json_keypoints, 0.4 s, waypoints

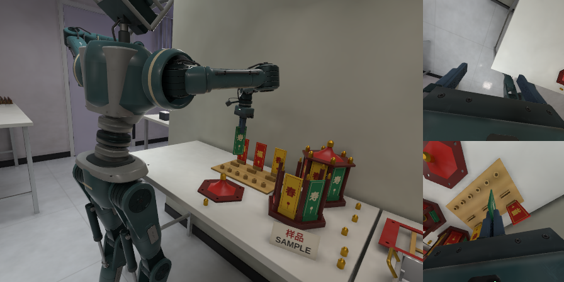R 532 -230 224, 1 0 -100, 53 85 0, 3. L 379 388 380, 1 -1 -100, 0 -100 1, 110. Base. Camera -456 -720 463, 80 54 -27, 58 -81 9
{"right": {"points": [531.4, -229.7, 343.8, 526.2, -239.5, 223.7, 538.4, -220.0, 223.8]}, "left": {"points": [377.5, 388.7, 500.4, 378.7, 322.7, 381.0, 378.7, 452.7, 379.9]}, "base": [0.0, 0.0, 0.000]}

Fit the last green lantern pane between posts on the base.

{"right": {"points": [508.5, -285.5, 350.2, 508.6, -295.2, 230.1, 510.7, -275.2, 230.2]}, "left": {"points": [377.5, 389.1, 500.4, 378.7, 322.9, 381.0, 378.7, 452.9, 379.8]}, "base": [0.0, 0.1, 0.000]}
